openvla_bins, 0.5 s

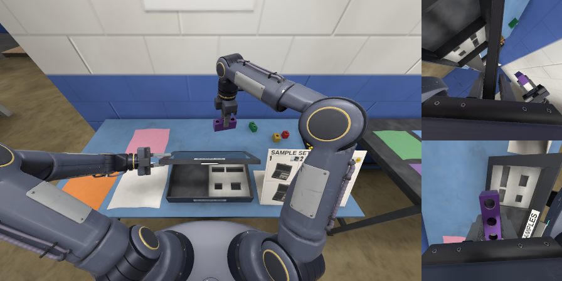R 60 -83 608, 0 66 75, 23 73 -64, 32. L -189 82 624, 91 -2 42, 0 -100 -4, 27. Base. Head 0 49. Camera 748, 0 -66 -75

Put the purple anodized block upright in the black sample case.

171 140 76 128 138 141 2 128 101 131 93 127 127 62 128 128 128 128 128
